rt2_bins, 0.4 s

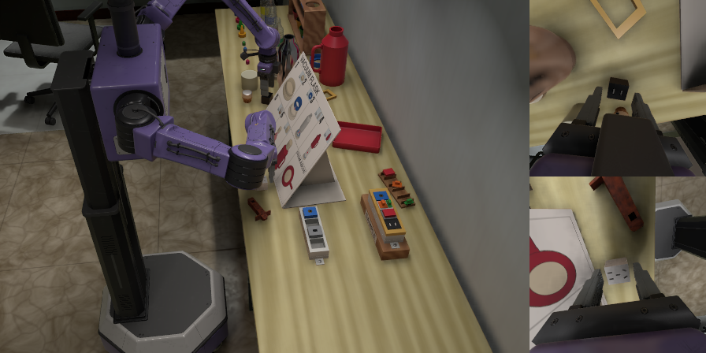R 394 -78 38, 0 0 -100, -100 -2 0, 54. L 477 401 62, 0 0 -100, -45 -89 0, 55. Base. Camera 249 -1343 1185, 9 74 -67, 99 -12 0

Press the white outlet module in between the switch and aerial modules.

0 128 128 128 128 128 129 108 128 128 128 128 128 128 106 128 128 128
